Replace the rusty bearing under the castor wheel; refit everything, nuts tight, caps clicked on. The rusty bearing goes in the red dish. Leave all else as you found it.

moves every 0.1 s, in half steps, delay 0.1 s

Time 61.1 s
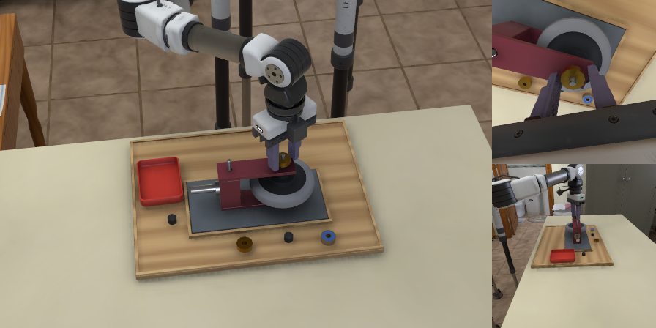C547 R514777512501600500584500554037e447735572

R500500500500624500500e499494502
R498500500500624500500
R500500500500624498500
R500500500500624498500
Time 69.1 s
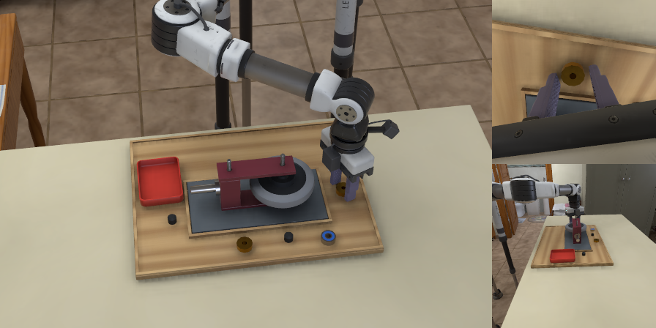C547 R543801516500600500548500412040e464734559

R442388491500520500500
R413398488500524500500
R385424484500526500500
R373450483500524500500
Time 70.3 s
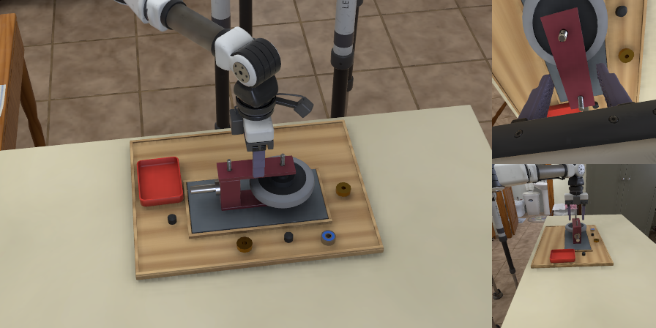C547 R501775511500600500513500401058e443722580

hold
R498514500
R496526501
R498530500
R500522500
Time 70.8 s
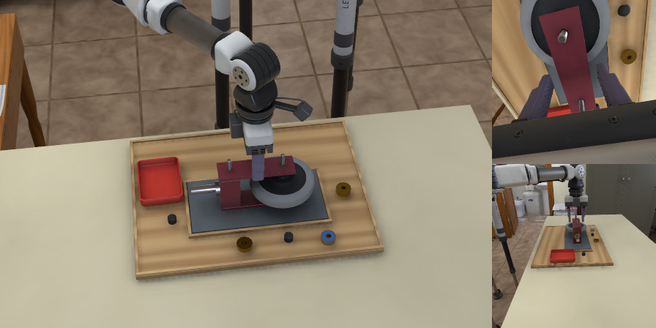C547 R501779511500600500513500401058e443723580

R500512500
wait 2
R500500500500500500460
R500500500500500500460
R500500500500500500460
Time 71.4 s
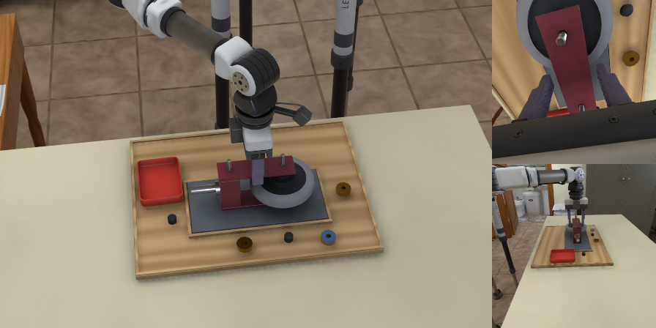C547 R501781511500600500513500401058e442724580

hold
R500500500502500500460
R500500500502500500490
R500500500500500500490
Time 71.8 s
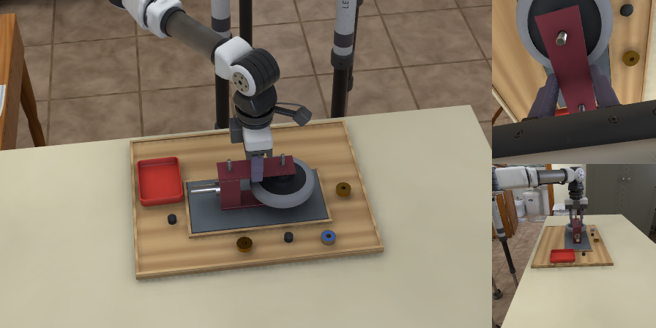C547 R501781511500600500513500401041e442724580

R500500500500500500490
hold
hold
hold
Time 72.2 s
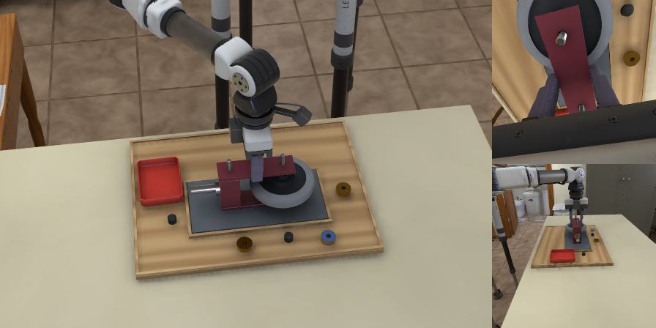C547 R501781511500600501513501401041e443724580

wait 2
R500486500
R500470500
R500454500
R500452500
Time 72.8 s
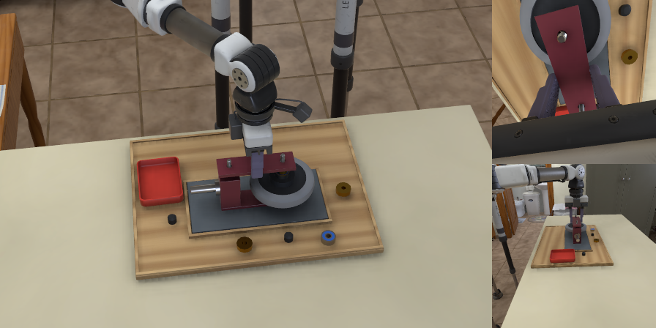C547 R501777511500600501513501401041e443723580

R500460500
R500468500500502500500
R497470505500504500500
R489470513500508500500
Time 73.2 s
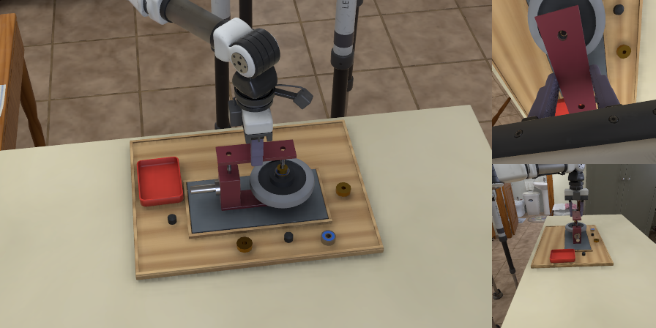C547 R501769511500600501512501401041e444719581

R468488537500510500500
R449514562500512500500e450512565
R433546582500514500500
R429568589500514500500
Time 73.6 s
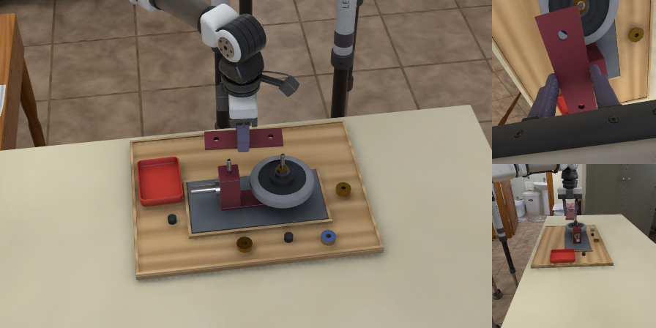C547 R493769519500600500505500400041e439718588

R428584587502514500500
R433588582502514500500
R442588574502514500500
R451582563500514500500
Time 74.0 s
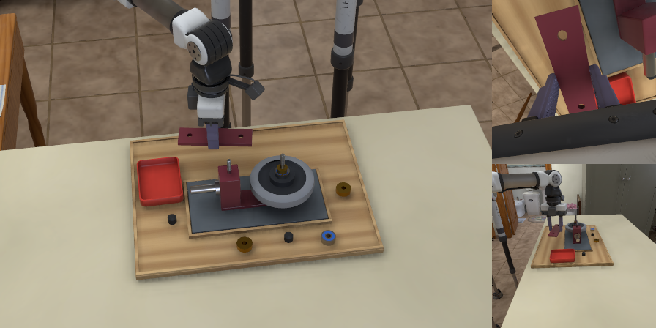C547 R479786536500600500495500400041e427726607

R464574546500512500500
R474564531500510500500
R487550515
R498536507
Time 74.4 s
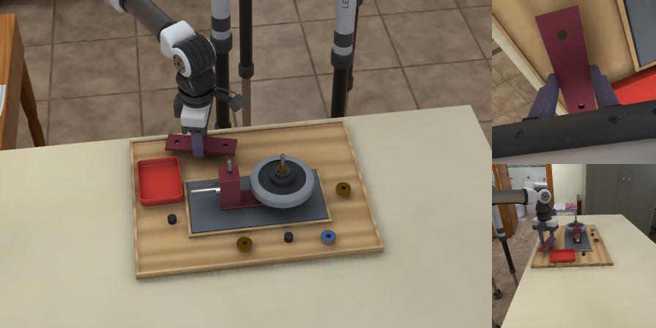C547 R473800545500600500487500401041e423733620

R500522502
R500512500500500500517
R500504498
hold
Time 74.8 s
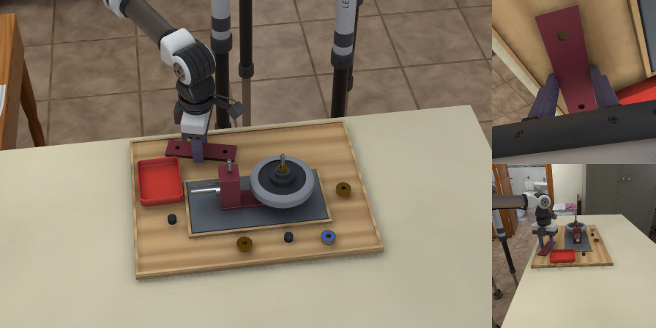C547 R473804545500600500487500401041e423736620

hold
hold
hold
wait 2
R500486502
